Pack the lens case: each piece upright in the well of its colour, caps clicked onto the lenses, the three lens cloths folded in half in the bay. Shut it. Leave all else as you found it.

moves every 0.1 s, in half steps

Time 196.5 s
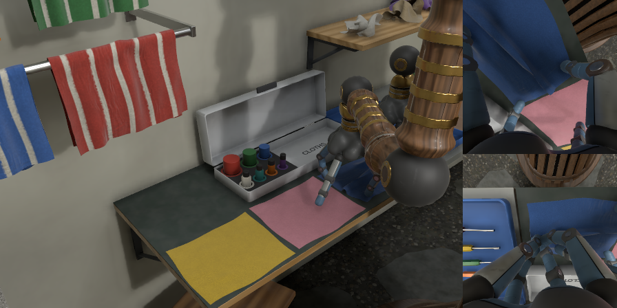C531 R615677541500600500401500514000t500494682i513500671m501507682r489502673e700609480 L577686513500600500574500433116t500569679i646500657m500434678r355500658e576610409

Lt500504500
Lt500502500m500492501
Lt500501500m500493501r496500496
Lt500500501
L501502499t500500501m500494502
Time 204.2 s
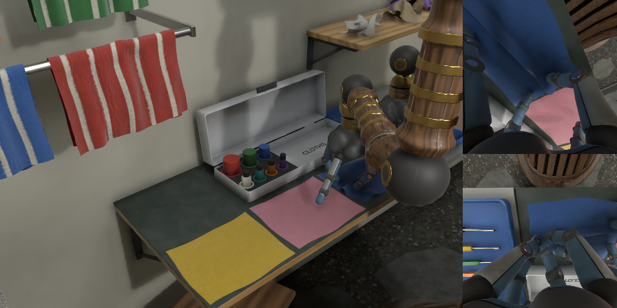C531 R615677541500600500401500514000t500494682i513500671m501507682r489502673e700609480 L577685514500600500574500433045t500533679i644500659m500468679r356500660e577610410

hold
hold
hold
L500500500500502500500
L500502500
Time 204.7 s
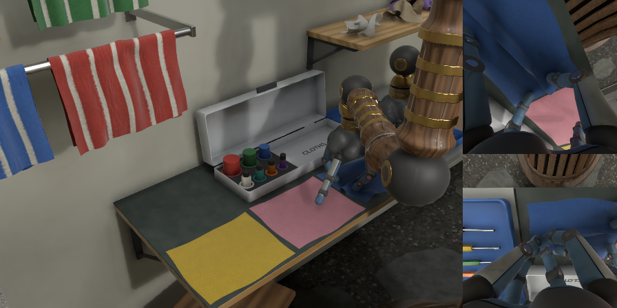C531 R615677541500600500401500514000t500494682i513500671m501507682r489502673e700609480 L577685514500600500574500433045t500533679i644500659m500468679r356500660e577610410

L501504499
hold
L501502499
L501504499
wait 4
Lt500495500i502500498m500505500r498500498
Lt500490500m500511500
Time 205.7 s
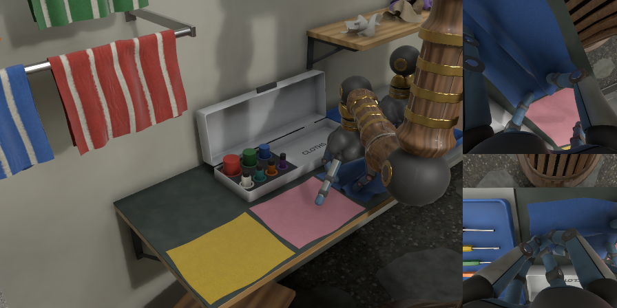C531 R616677541500600500401500514000t500494682i513500671m501507682r489502673e700609480 L577686514500600500574500433045t500532679i644500660m500468679r356500660e577610410

L501504499500498503500t500494500m500512500
Lt500502500m500513500
L499504501t500490496i501500499m500510495r498500498
Lt500482492i498500502m500518488r502500501
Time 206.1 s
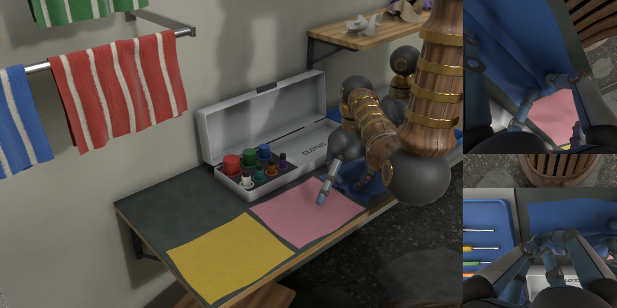C531 R616677541500600500401500514000t500494682i513500671m501507682r489502673e700609480 L577686514500600499574500433028t500529679i643500660m500481679r358500661e577610410

Lt500474488i494500505m500524483r505500504
Lt500484492i492500506m500518488r507500505
Li492500506m500509495r505500504
L501500499i494500504r504500502
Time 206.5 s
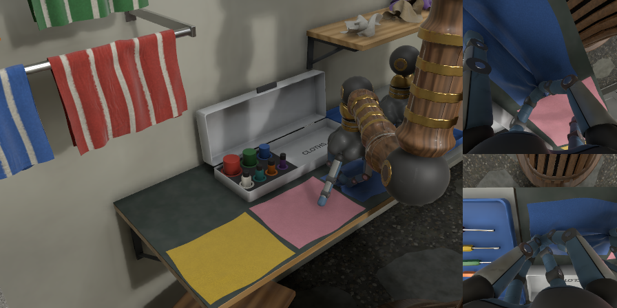C531 R615677541500600500401500514000t500494682i513500671m501507682r489502673e700609480 L577686514499600500574500433000t500510672i632500669m500497668r369500670e577610410

L500502500t500493497i498500501m500508496r501500501
L500502500t500491496m500509496
Lt500490495i502500498m500510495r505500503
L500504497t500491496m500508497r503500502
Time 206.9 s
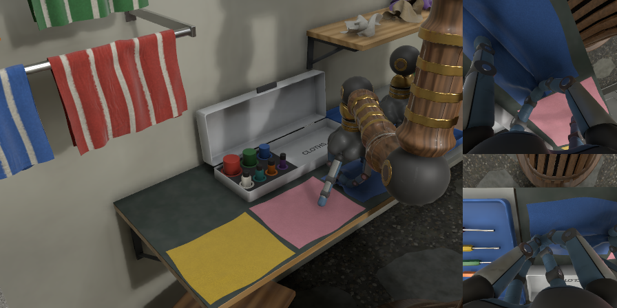C531 R616677541500600500401500514000t500494682i513500671m501507682r489502673e700609480 L577686514499600500574500433000t500510674i625500674m500497669r371500671e577610410

Lt500493498i504500497m500504500
Lt500496500i505500497m500501502r502500501
Lt500499501m500499503r501500501
Lt500501501i506500496m500498502
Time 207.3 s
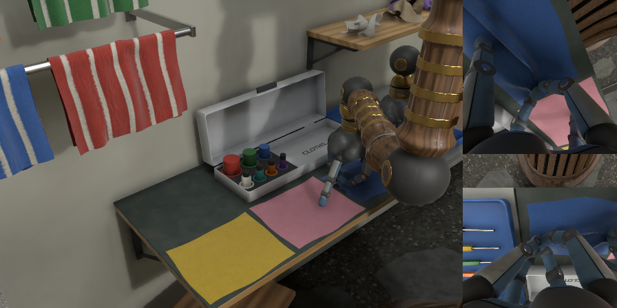C531 R616677541499600500401500514000t500494682i513500671m501507682r489502673e700609480 L577686514499600500574501433000t500509676i626500673m500494674r374500673e577610410

Lt500502501i506500496m500497502r498500498
Lt500503502i507500495m500497503r493500495
Li509500494m500496503r492500494
Lt500504502i509500493r496500497
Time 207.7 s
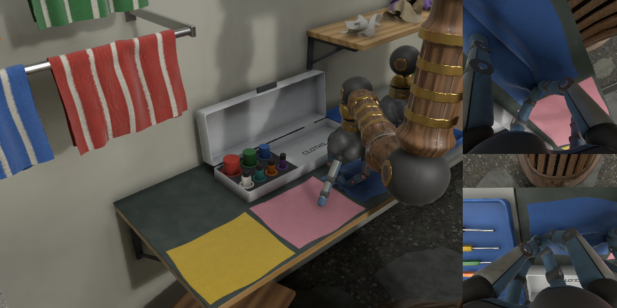C531 R616677541500600500401500514000t500494682i513500671m501507682r489502673e700609480 L577686514499600500574501433000t500509676i631500670m500492675r369500669e577610410

Lt500504502i508500494m500496502r497500498
Li506500495r497500497
L502504496499500499500t500507503i505500496m500493503r495500496
Lt500516504i505500496m500484504r492500494
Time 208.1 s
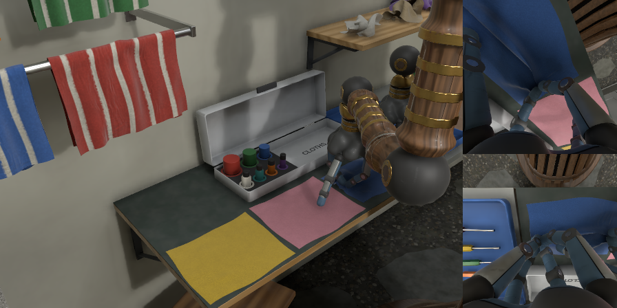C531 R616677541500600500401500514000t500494682i513500671m501507682r489502673e700609480 L577686514500600500574500433000t500510676i640500663m500492675r365500666e577610410

Lt500517502i506500495m500476503r490500493
Lt500521503i505500496m500475504r492500493
L501504499t500522503m501476503
Lt500521503m500480503r497500497
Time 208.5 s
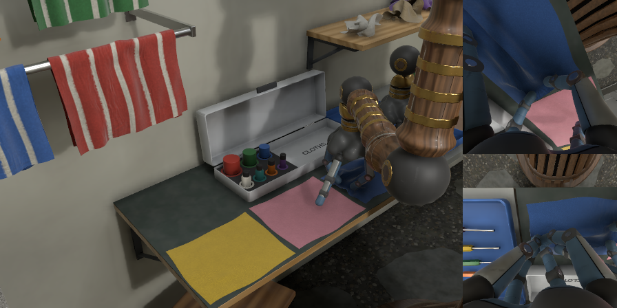C531 R616677541500600500401500514000t500494682i513500671m501507682r489502673e700609480 L577686514500600500574500433034t500527676i645500659m500473676r358500661e577610410

Lt500518503m500482503
Lm500485503r495500496
Lt500498501i500500499m500501501r498500498
L500506497t500488497i497500502m500514496r502500502
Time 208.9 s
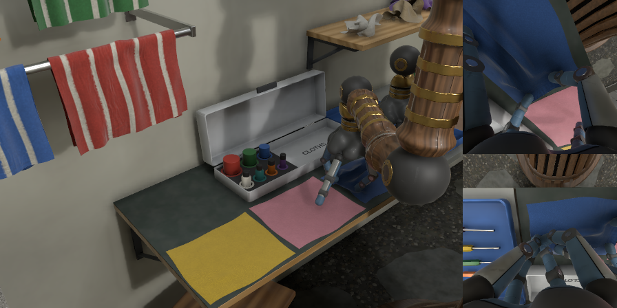C531 R616677541499600500401500514000t500494682i513500671m501507682r489502673e700609480 L577686514500600499574500433052t500538677i644500659m500465676r356500659e577610411

Lt500480493i494500505m500525490r507500506
Lt500481492i493500505m500523489r508500506
Lt500508505i499500500m500488506r503500502
Lt500515508i512500490r493500494
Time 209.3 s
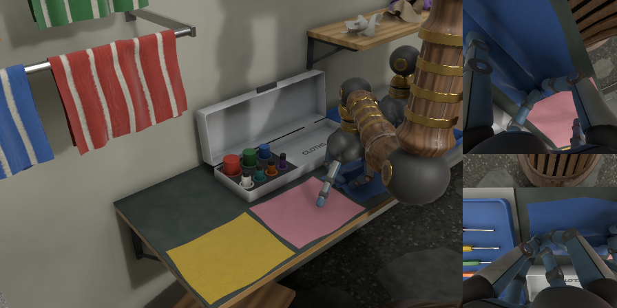C531 R615677541500600500401500514000t500494682i513500671m501507682r489502673e700609480 L577687514500600499574499433015t500521672i631500669m500486669r363500665e577610411

L501500499
L503506497t500513505i513500489m500489504
Lt500512504m500490504
Lt500513504m500489504
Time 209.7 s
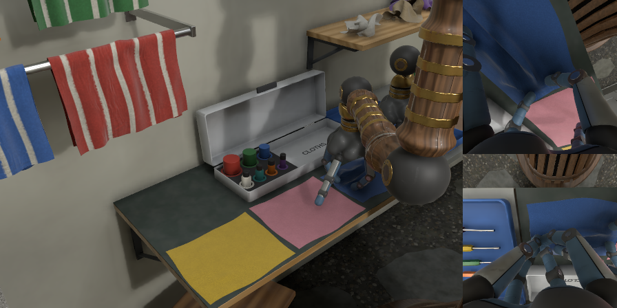C531 R616677541499600500401500514000t500494682i513500671m501507682r489502673e700609480 L577686514500600500574500433035t500527675i645500658m500472676r354500658e577610411

Lt500514504m501488505
Lm501486505
Lm501485506
Lm501484506
Lt500510505m501483507
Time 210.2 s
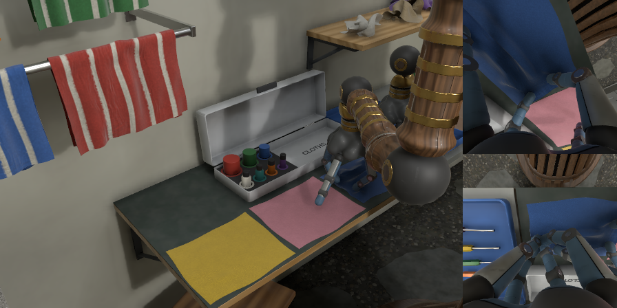C531 R616677541499600500401500514000t500494682i513500671m501507682r489502673e700609480 L577686514500600500574500433042t500533676i646500657m499471676r354500658e577610411

Lt500510505m501482507
L500506497501502499500m501481507
Lt500510505m502480507
Lm502480506
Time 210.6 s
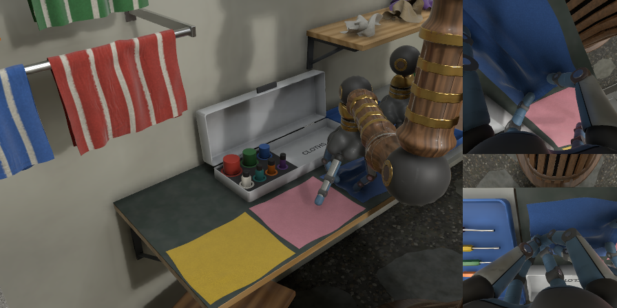C531 R616677541499600500401500514000t500494682i513500671m501507682r489502673e700609480 L577686514501600500574500433044t500533677i646500657m499469678r354500658e577610410

L500508497m502479506
L500506497t500510504m502479506
Lm502478506
Lt500509504
hold
Lm501479506
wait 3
Lt500508503
Lm501479506
hold
L499506499500498503500
hold
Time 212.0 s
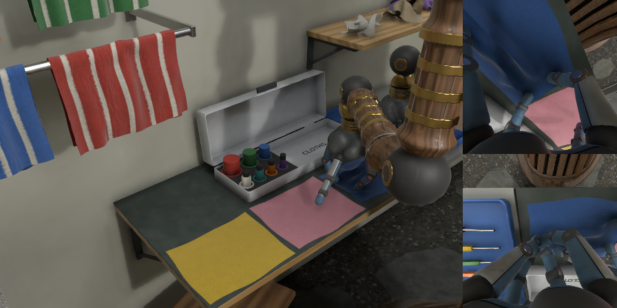C531 R616677541499600500401500514000t500494682i513500671m501507682r489502673e700609480 L577686514500600500574500433049t500534679i646500657m501465679r354500658e577610410

L499506499t500508502
hold
hold
L499504499m500479505
hold
L499506499m499479505
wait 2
Lt500507503m498479506
L499504499
L499502499499502499500
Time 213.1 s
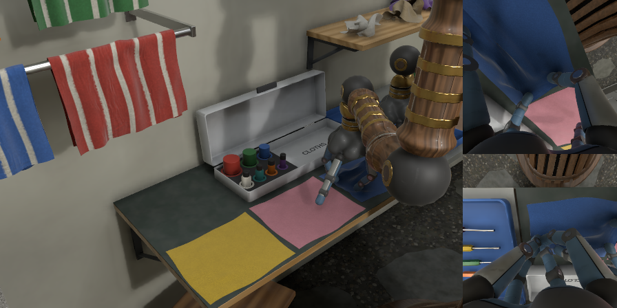C531 R616677541499600500401499514000t500494682i513500671m500507682r489502673e700609480 L577686514500600500574500433050t500534679i646500657m501465679r354500658e577610410

hold
hold
Lt500501500m499483504
Lt500499500
L497504500t500499499m499484503
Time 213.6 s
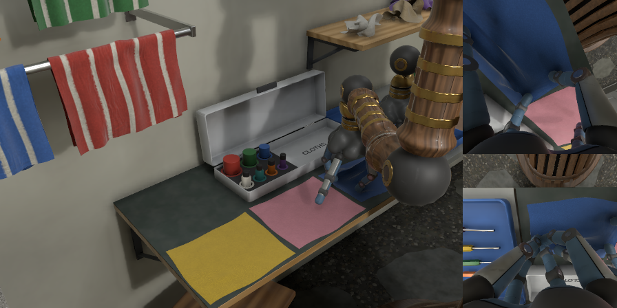C531 R616677541499600500401499514000t500494682i513500671m500507682r489502673e700609480 L577685514500600500574500433057t500538680i646500657m500462680r354500658e577610410

Lt500498499m498485503
Lm499487503
L499502499t500498499m499489503
Lm499490503
Lm499492503
Lt500499500m499493503
Lm499495502
Lm499496502
Lm499497502
Lm499498501
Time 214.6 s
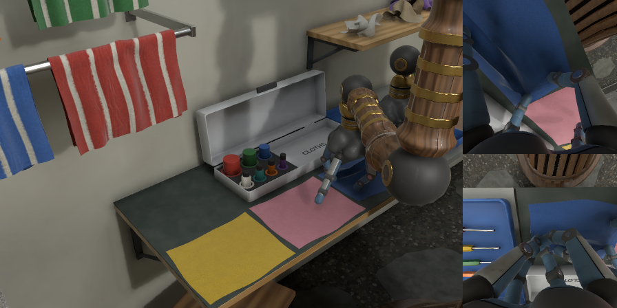C531 R615677541499600500401500514000t500494682i513500671m501507682r489502673e700609480 L577685514500600500574500433055t500535679i646500657m500460681r354500658e577610410

Lm499499501
Lm499499500
Lm499500500
Lm499501500
Lm499502500
Lm499503500
Lm499504499
Lm499504499
Lm499505499
Lm499505499
hold
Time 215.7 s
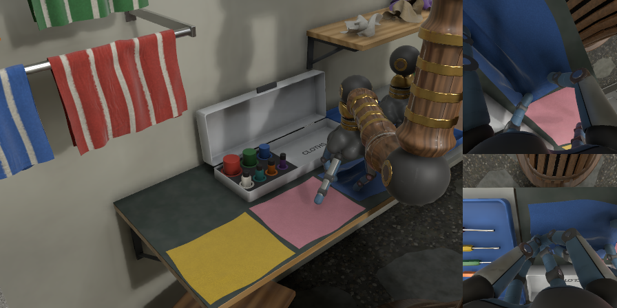C531 R615677541500600500401500514000t500494682i513500671m501507682r489502673e700609480 L576685514500600500574500433051t500535679i646500657m500464680r354500658e577610410

Lm500504499
hold
Lm500503499
L501502499500498500500m500502499
hold
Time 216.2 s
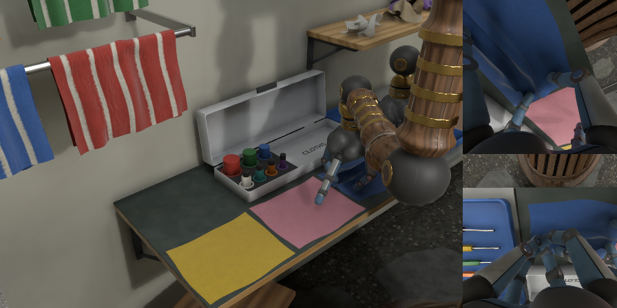C531 R616677541500600500401500514000t500494682i513500671m501507682r489502673e700609480 L577686514500600500574500433048t500535679i646500657m500467679r354500658e577610410

L501502499
Lm500499500
Lm500498500
hold
Lm500498501
Lt500501501
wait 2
L501500499t500502501
L501496499503500500500m501498501
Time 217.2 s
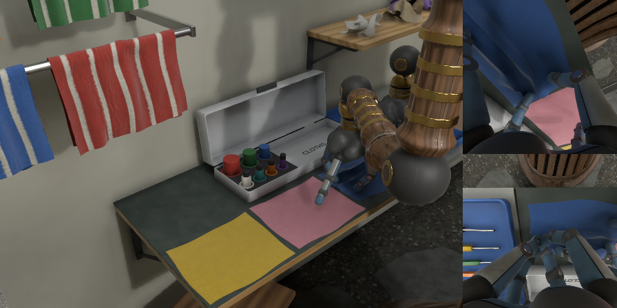C531 R616677541500600500401500514000t500494682i513500671m501507682r489502673e700609480 L577686514500600499574499433049t500535679i646500657m500466679r354500658e577610410

L500492500t500501500
L500492500501500501500m500499500
L500494500t500499499
hold
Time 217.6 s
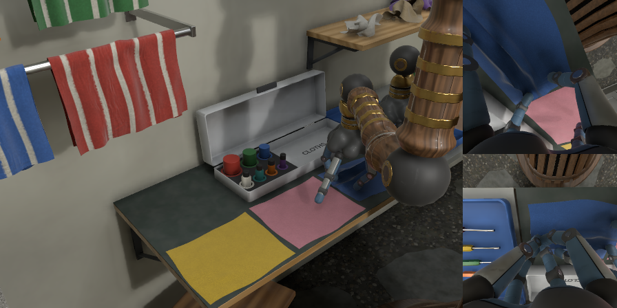C531 R615677541500600500401500514000t500494682i513500671m501507682r489502673e700609480 L576684514500600501574501433051t500535679i646500657m500465679r354500658e577610410

L500498503
Lm500501500
L499498501
L499498501
